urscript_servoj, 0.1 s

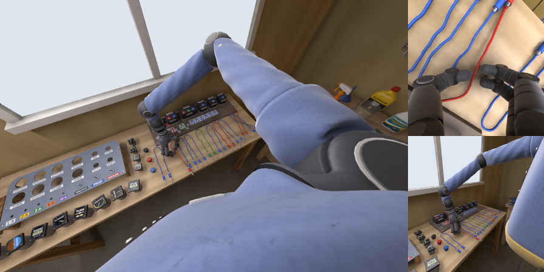R joints 85 11 -123 95 -67 9 42, 594 -14 11, -29 -13 -95, -63 77 9, 16, tips 0 -20 159, 15 18 160, -15 18 160. Torso joints 903. Base. Head -24 57. Camera 123 -32 855, 50 -22 -84, -40 -92 0
servoj([1.4896, 0.1982, -2.1433, 1.6494, -1.1614, 0.1510, 0.7315])
rq_move(228)
set_thumb([0.000, -0.020, 0.159])
set_index([0.015, 0.018, 0.160])
set_middle([-0.015, 0.018, 0.160])
set_torso([0.903])
set_base([0.000, 0.000, 0.0000])
set_head([-0.4109, 0.9875])

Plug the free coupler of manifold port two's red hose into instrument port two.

servoj([1.4606, 0.2204, -2.1189, 1.6685, -1.1611, 0.1816, 0.8379])
set_thumb([0.000, -0.020, 0.158])
set_torso([0.906])
set_base([0.000, 0.000, 0.0001])
set_head([-0.4091, 0.9870])
